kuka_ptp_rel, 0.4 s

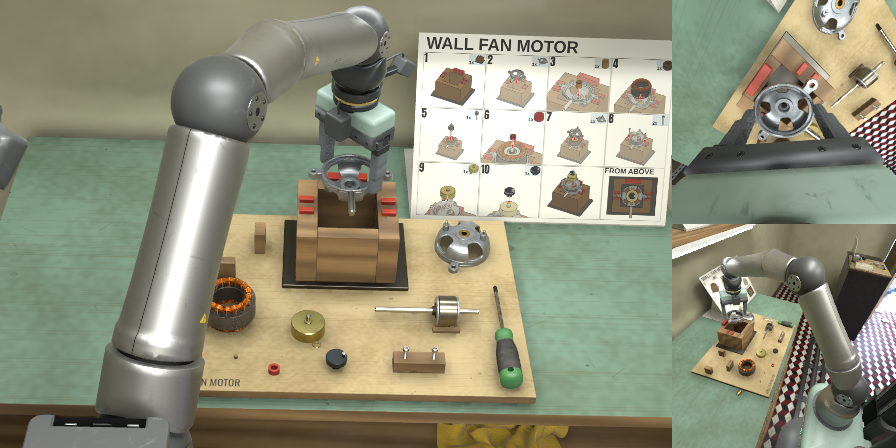R joints 17 34 -11 79 7 68 16, 577 -238 189, 0 1 -100, -71 -71 0, 86. Torso joints 467. Base. Camera -701 -164 1191, 76 -3 -65, -1 -100 4

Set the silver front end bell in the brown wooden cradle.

PTP_REL {A1 0.07, A2 0.26, A3 0.02, A4 0.29, A5 0.06, A6 -0.54, A7 -0.12}
GRIP(76.3)
